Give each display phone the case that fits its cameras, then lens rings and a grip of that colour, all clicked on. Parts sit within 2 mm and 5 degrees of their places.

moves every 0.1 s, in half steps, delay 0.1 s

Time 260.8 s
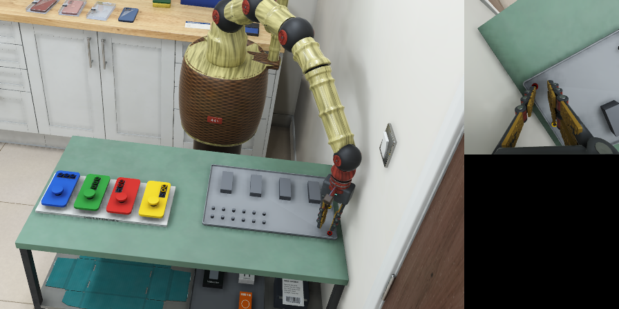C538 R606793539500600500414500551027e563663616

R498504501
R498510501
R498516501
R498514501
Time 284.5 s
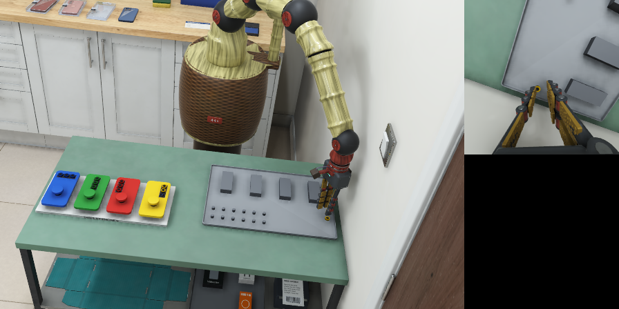C538 R607791556500600501468499595024e565652623

R507502496500532500500
R504508499500524500500
R501506497499514498500
R500498500
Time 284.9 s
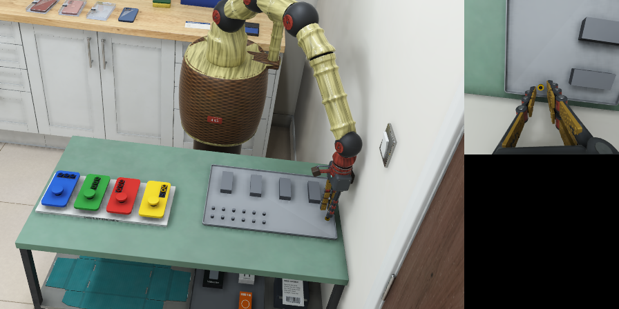C538 R609793555500600500491500600024e566654623

hold
hold
hold
hold
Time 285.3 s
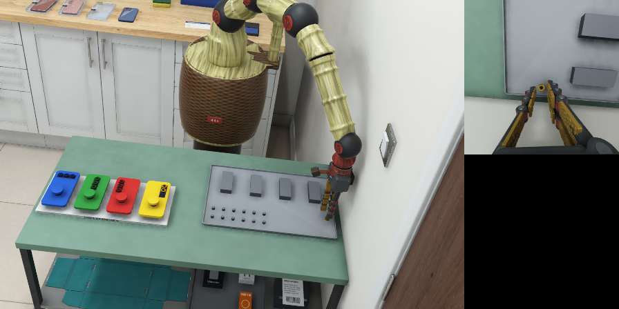C538 R609793554500600500493500600024e566654622

R498510501
R500522500
R499528503
R499520503
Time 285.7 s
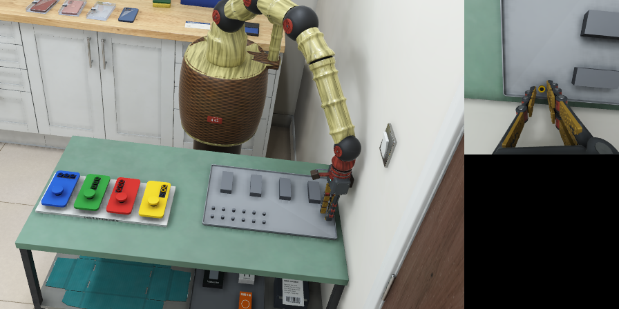C538 R609796554500600500493500600024e566657622

R499508503
hold
hold
R499496503500500500476
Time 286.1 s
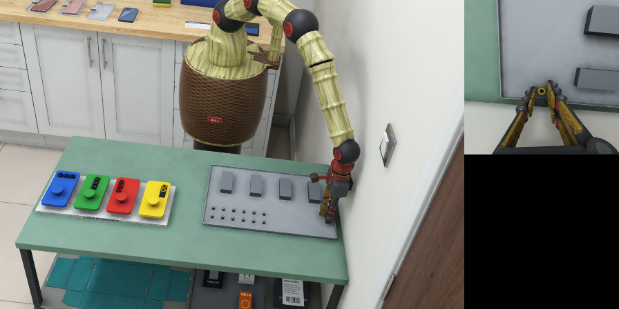C538 R609799554500600500493500600024e567659621

hold
hold
hold
hold
hold
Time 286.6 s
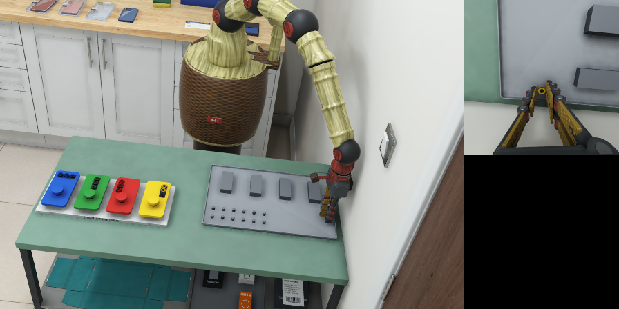C538 R609799554500600500493500600016e567659621

hold
hold
hold
hold
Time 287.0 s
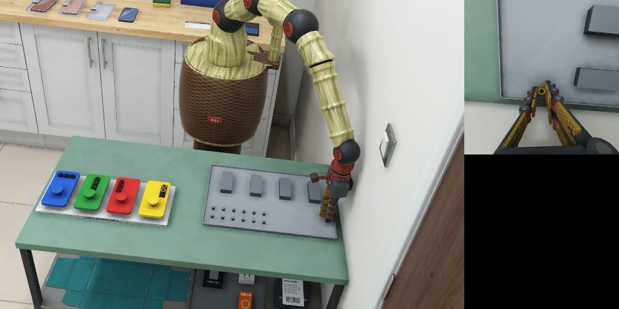C538 R609799554500600500493500600015e567659621

hold
hold
R499480503
R494460502
R484430503500506500500
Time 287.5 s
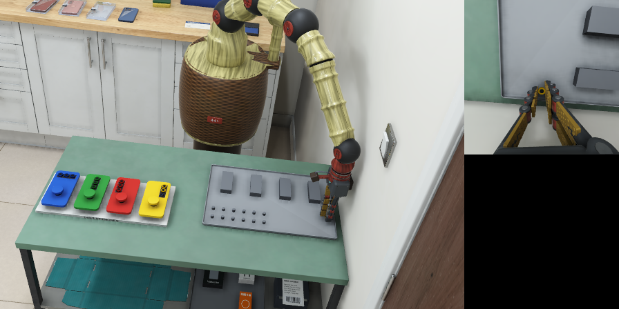C538 R609796554500600500493500600015e566656622

R468412504500512500500
R441418504500522500500
R414440507501532502500
R397470508503538501500
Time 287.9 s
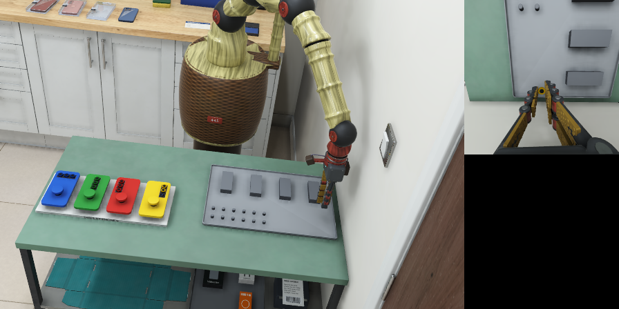C538 R601782555500600499505501600015e561645625

R397484506502538499500
R397496506500538500500
R397496506501540502500
R396496508501540502500
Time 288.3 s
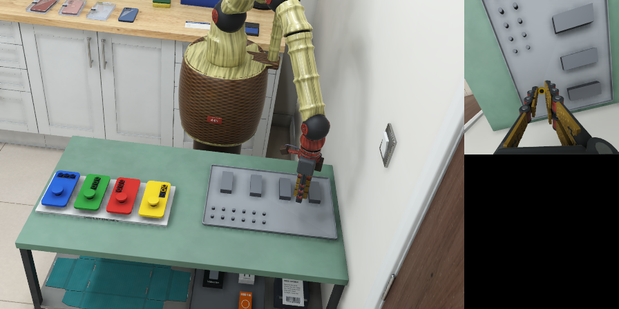C538 R579779555501600500532500595015e550637625

R396496508501538502500
R397496506500538500500
R396498508501540502500
R395496507501540502500
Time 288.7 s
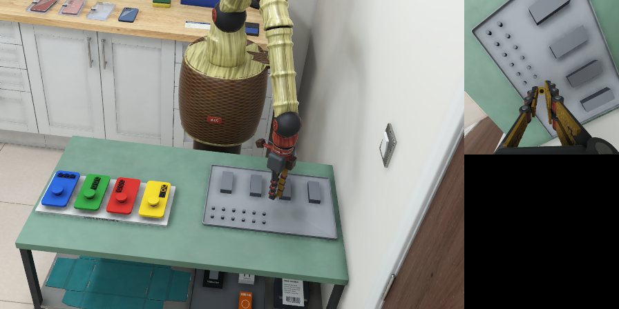C538 R555779557501600500561499579015e535632625

R397496506501538502500
R397496508500538500500
R397496506498540501500
R397496506499540503500
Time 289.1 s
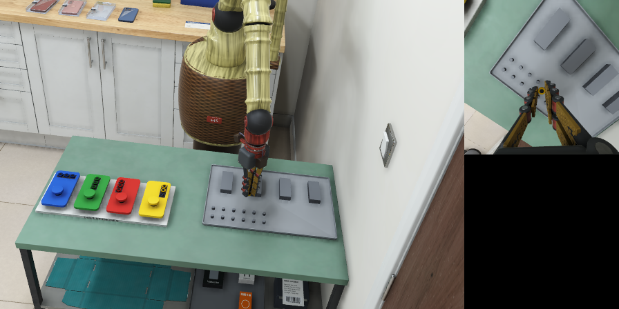C538 R537779558501600500578499562015e527630625

R396498508501538502500
R397496506501538502500
R397496506500538500500
R397496508500540500500
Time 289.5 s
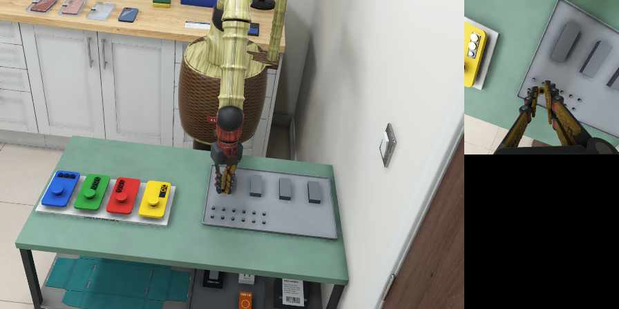C538 R515779559500600500593500537015e515628626

R396498508501540502500
R395498507501538502500
R397498506501538502500
R397500506499540503500
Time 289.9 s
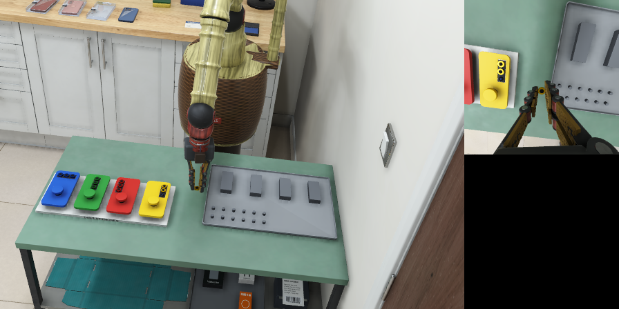C538 R491779560501600500600499506015e500629626

R397506508499538503500
R404518508500536500500
R416526506500532500500
R444530503501522502500
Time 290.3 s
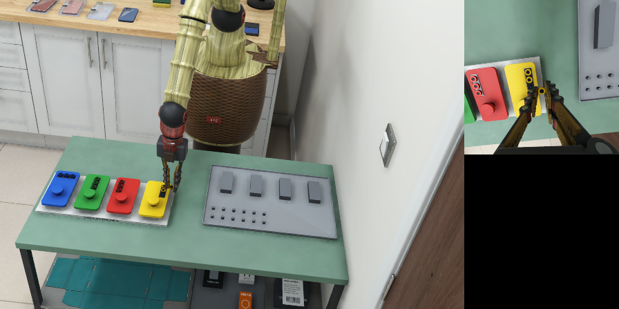C538 R471783561501600500598499480015e489633626

R473524502499510503500
R494512502
hold
hold
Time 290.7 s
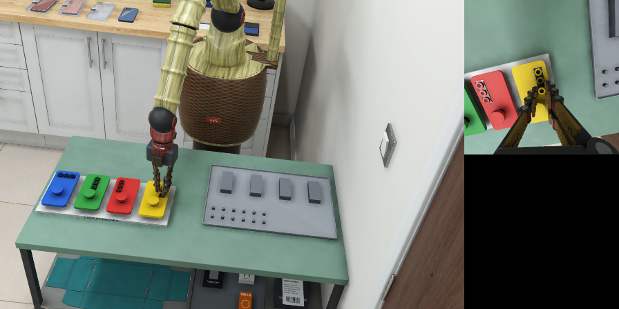C538 R467787561500600500597500475015e487635625

hold
R501498502
hold
R501498502
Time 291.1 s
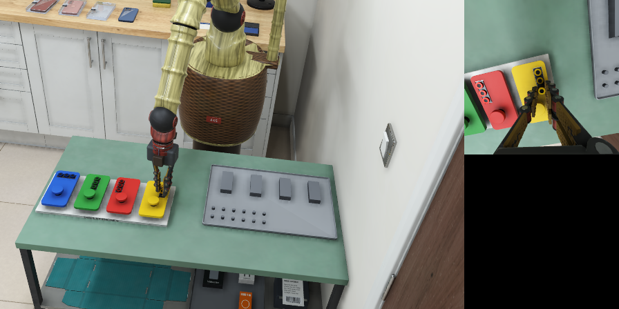C538 R468787561500600500597500476015e487635625

R503498501
hold
hold
hold
R499504503500502500500
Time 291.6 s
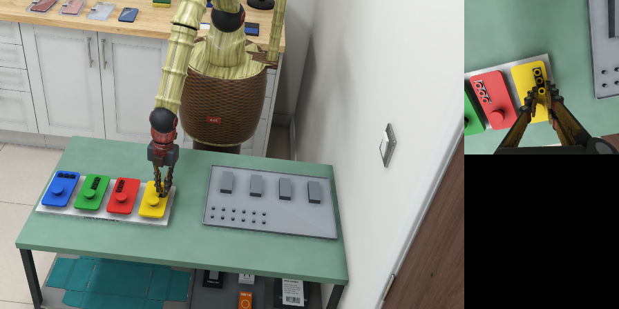C538 R468787561500600500597500476015e487635624

R499512503500504500500
R499516503
R501514502
R501514504
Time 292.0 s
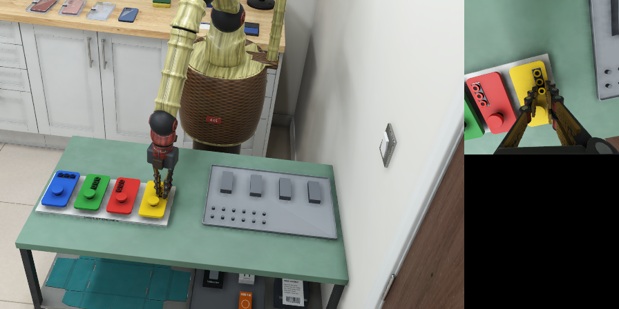C538 R468791561500600500597500474015e486638623

R502516508
hold
hold
R502510506
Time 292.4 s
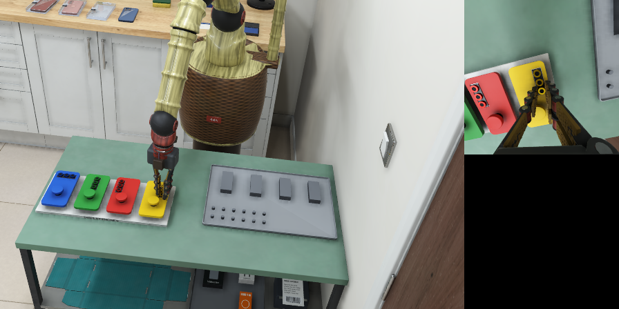C538 R468791561500600499597500474015e486638623

R501506504502500499510
R501504504502500499507
hold
hold
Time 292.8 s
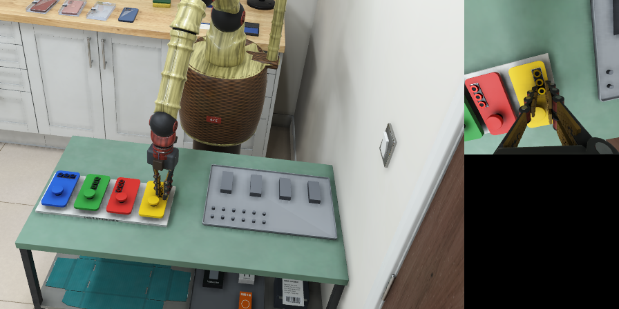C538 R468791561500600500597500474019e486638623

hold
hold
R501500504
R502488506
R500470506
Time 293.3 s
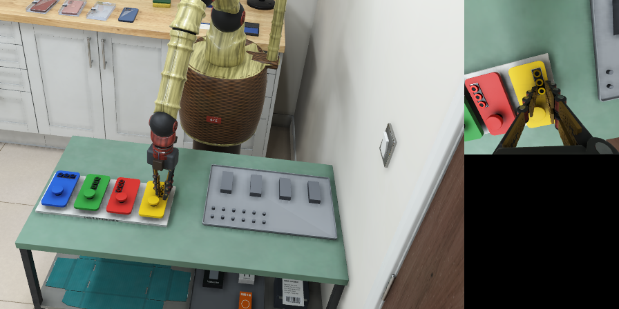C538 R468790561500600500597500474022e487638623

R496436506
R489410510498500501540
R471404522500500500540
R453414536500500500540
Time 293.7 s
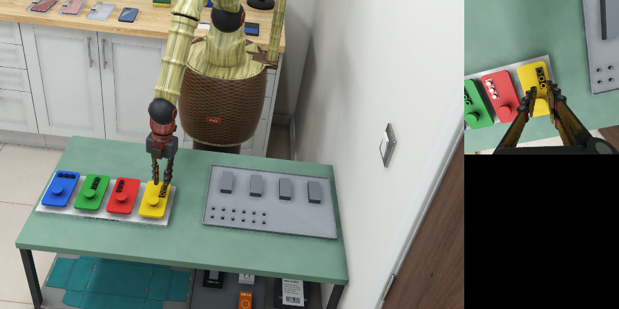C538 R466778563500600499597500474022e487630628

R433430547502500499540
R423444554502500499540
R423454554502500499540
R432462549500500500540
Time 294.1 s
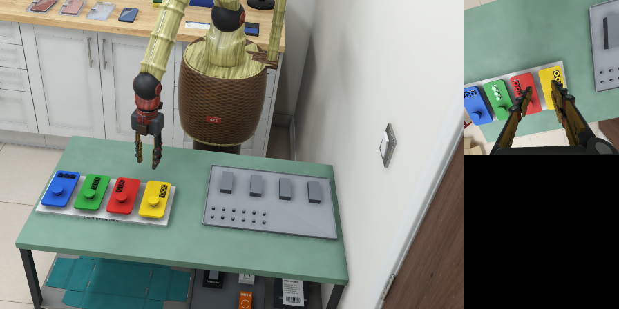C538 R452764572500600500597500474048e483620638

R453470536500500500540
R472480524503500501539
R489490510
R497496503
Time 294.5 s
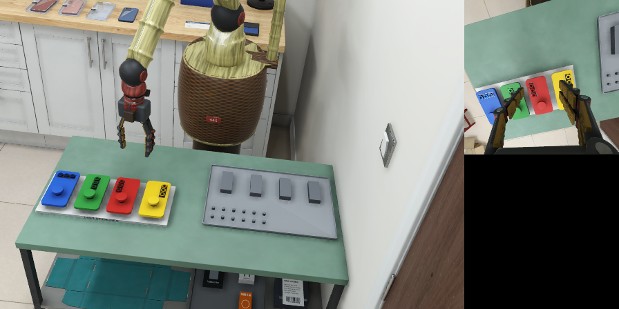C538 R443759579500600500597500474083e479616645

hold
hold
hold
hold
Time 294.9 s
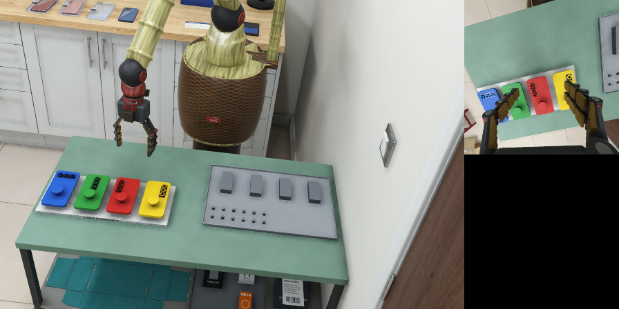C538 R443759579500600500597500474100e478616645

R503496501
hold
R503496503
R503496503
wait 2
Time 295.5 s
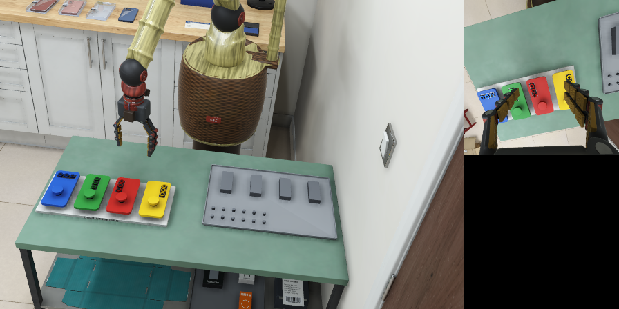C538 R443759579500600500597500474100e479615645

hold
hold
hold
hold
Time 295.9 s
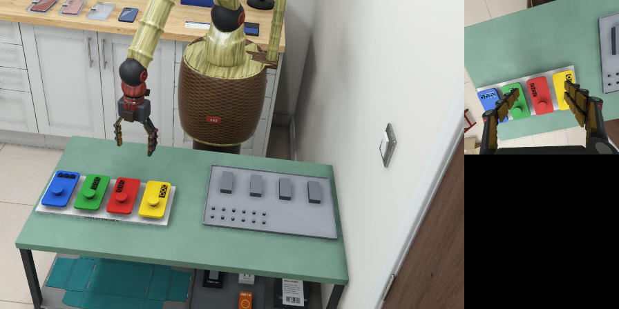C538 R443759579500600500597500474100e479616645

hold
hold
hold
hold
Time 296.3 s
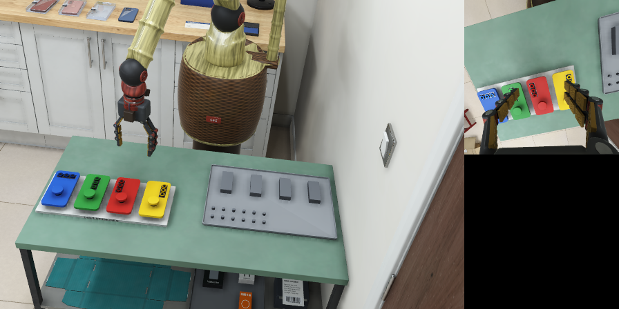C538 R443759579500600500597500474100e479616645

done
